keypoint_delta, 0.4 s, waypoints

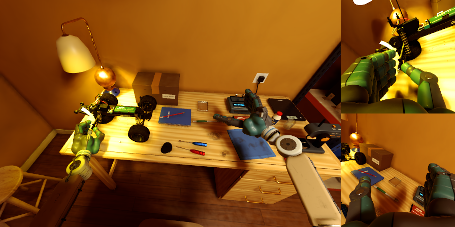R 313 472 502, -40 13 91, 86 -28 42, 156, tips 0 -96 181, 43 93 184, 14 93 184, -14 93 184, -43 93 184. L -448 622 481, -29 20 93, 87 47 17, 14, tips 0 23 180, 43 -17 183, 14 -17 183, -14 -17 183, -43 -17 183. Camera 695, 0 71 70, 100 0 0

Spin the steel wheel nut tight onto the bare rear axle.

R500500500500500500500500500 L501500500487495497512508502t500488499i500511496m500511496r500511496l500511496
